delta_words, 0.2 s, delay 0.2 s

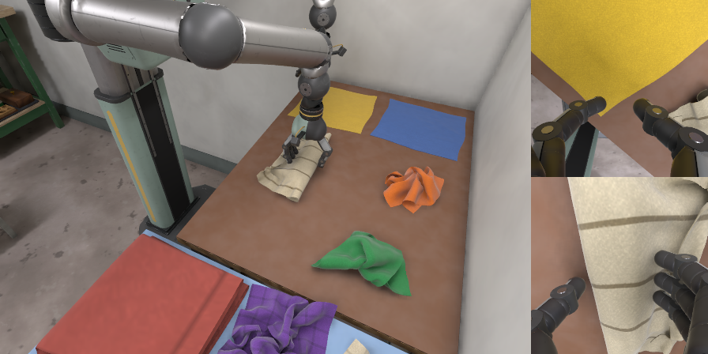R 109 599 688, 0 100 -1, -89 0 45, 69, tips 0 -44 145, 23 42 147, 0 43 146, -23 42 147. L 158 531 956, 1 100 1, 31 1 -95, 27, tips 0 23 145, 23 -102 129, 0 -21 147, -23 -103 129. Base. Camera 1429, -1 70 71, 100 2 0

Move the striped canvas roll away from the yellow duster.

R right 2 open 1t500500500i500500500m500501500r500500500 L right 0 close 1t500500500i500500500m500500500r500500499 B500500500
